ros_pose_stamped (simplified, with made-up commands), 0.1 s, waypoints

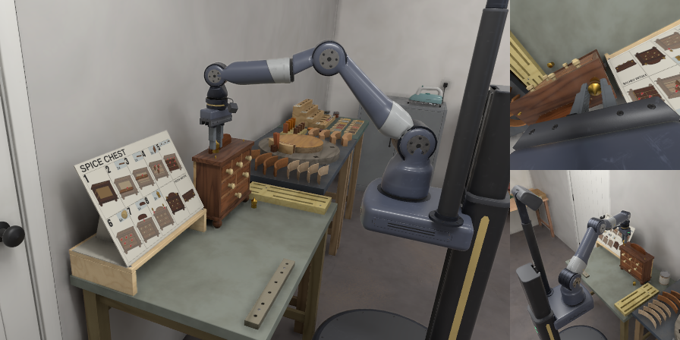R 653 168 296, 0 0 -100, 17 98 0, 23. Base. Camera 75 1302 685, 34 -88 -35, -92 -38 5
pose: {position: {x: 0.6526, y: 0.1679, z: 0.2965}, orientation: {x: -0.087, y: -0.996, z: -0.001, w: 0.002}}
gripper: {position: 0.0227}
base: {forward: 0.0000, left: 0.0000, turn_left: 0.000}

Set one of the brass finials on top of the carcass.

pose: {position: {x: 0.6525, y: 0.1684, z: 0.2952}, orientation: {x: -0.087, y: -0.996, z: -0.001, w: 0.002}}
gripper: {position: 0.0127}
base: {forward: -0.0001, left: 0.0004, turn_left: 0.000}
